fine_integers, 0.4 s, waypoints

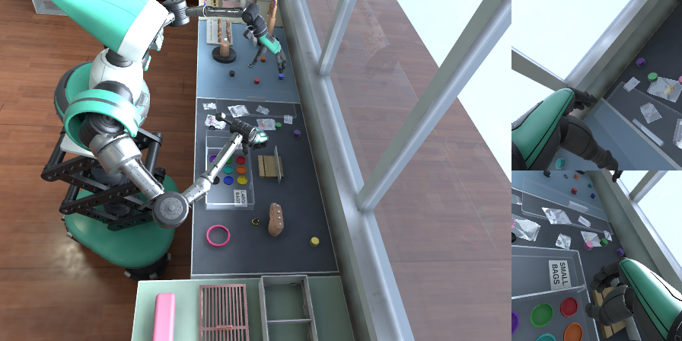R 517 -37 833, -1 2 -100, 57 82 1, 26, tips 15 27 125, 24 67 126, 6 67 125, -10 40 66, -22 39 59. L 577 346 927, 0 1 -100, -97 25 0, 96, tips 15 12 123, 21 -106 124, 4 -106 125, -13 -107 122, -28 -104 102. Base. Camera 401 -926 1827, 11 62 -78, 99 0 14
51707,-3720,83330,-9244,-29822,-300,2552,1454,2671,12466,2366,6740,12555,605,6705,12539,-1007,4013,6577,-2151,3873,5943,57705,34635,92691,-19257,24811,97,9600,1508,1204,12307,2107,-10569,12422,400,-10623,12529,-1251,-10688,12155,-2812,-10440,10220,0,0,0

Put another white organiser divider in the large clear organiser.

57228,-5190,83960,-15539,-27162,-141,2540,1464,2712,12471,2364,6747,12554,603,6655,12535,-1014,4021,6569,-2125,3866,5933,57701,34637,92695,-19257,24810,96,9600,1508,1204,12307,2107,-10568,12422,400,-10623,12529,-1251,-10687,12155,-2812,-10440,10220,1,-2,-2
